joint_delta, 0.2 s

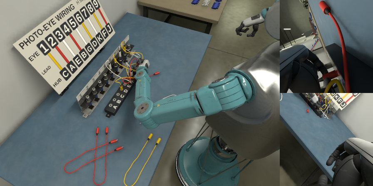R joints 51 90 -48 125 97 -51 -14, 387 -321 193, 0 0 -100, 70 72 0, 14, tips 17 26 106, 17 67 108, 6 44 74. L joints 40 46 -57 83 -4 -5 -11, 631 259 51, 89 20 -41, -25 97 -6, 1, tips 17 -35 106, 19 -57 108, 6 -45 63. Torso joints 350. Base. Camera -137 666 909, 52 -29 -80, -49 -87 0

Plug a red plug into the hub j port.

R500499500499500499500499t500500500i500499500m500500499 L500499499498500500500501t501503501i499496500m500499508 B500500500
